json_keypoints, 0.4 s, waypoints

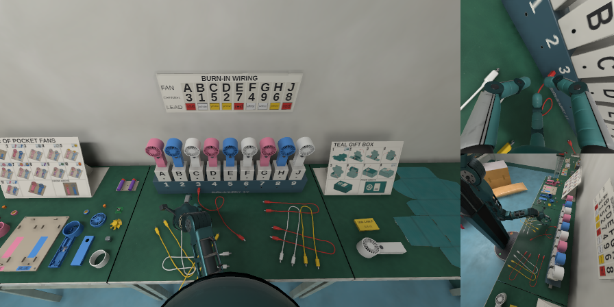R 522 173 76, 80 6 -59, 36 -84 40, 28, tips 0 -22 152, 19 11 152, -19 11 152. Base. Head 0 46. Camera 110 0 813, 70 0 -72, 0 -100 0
{"arm": {"points": [425.9, 165.6, 147.3, 513.4, 193.2, 66.4, 530.6, 152.8, 85.4], "thumb": [0.0, -22.3, 152.2], "index": [19.0, 11.0, 152.3], "middle": [-19.4, 11.2, 152.4]}, "base": [0.0, 0.0, 0.000], "head": [0.001, 0.798]}

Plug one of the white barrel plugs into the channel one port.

{"arm": {"points": [363.5, 187.4, 136.2, 435.9, 230.3, 47.4, 462.8, 195.0, 65.1], "thumb": [0.0, -22.4, 152.2], "index": [18.8, 10.5, 151.9], "middle": [-19.6, 11.2, 152.4]}}
